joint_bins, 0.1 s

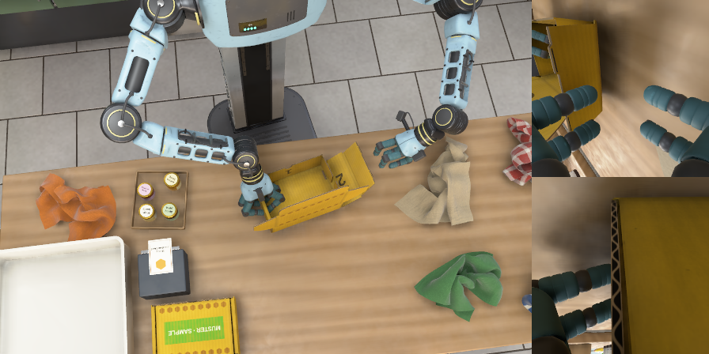R joints 66 42 -102 108 33 -60 -10, 482 -119 10, 47 8 -88, -10 99 4, 3, tips 19 -10 108, 19 10 108, -19 10 109, -19 -10 108. L joints 44 65 -65 93 118 -58 -81, 455 217 74, 4 -71 -70, -5 70 -71, 36, tips 19 26 111, 19 -26 111, -19 -26 111, -19 26 111. Torso joints 786. Base. Camera 863 -200 1411, -32 7 -94, 27 96 -2

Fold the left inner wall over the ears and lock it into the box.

128 128 128 128 128 128 128 0 128 128 128 128 128 128 128 128 128 128 128 128 128 122 128 130 126 132 132 83 128 128 128 128 128 128 128 128 128 128 128 128 128 128 128 128
